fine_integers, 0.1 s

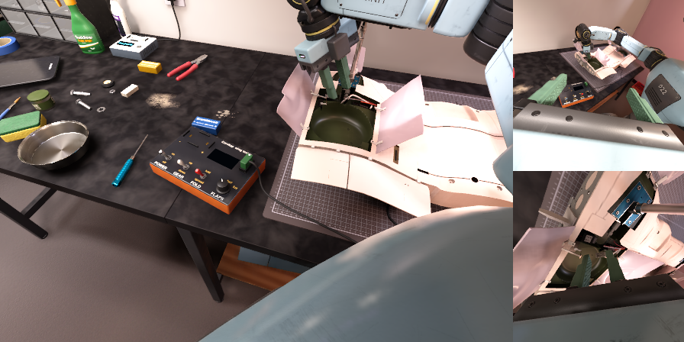R 407 -452 1011, -33 -31 -89, 1 -95 32, 28. L 440 130 1273, -15 -94 -30, -99 14 6, 110. Camera 86 -41 1323, 54 -34 -77, -53 -85 0
40706,-45189,101053,27766,-590,-4729,2800,43972,13014,127334,13349,-14734,9080,11000

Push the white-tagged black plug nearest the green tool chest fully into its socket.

40679,-45216,101004,27700,-670,-4655,2800,43966,13015,127351,13347,-14729,9081,11000
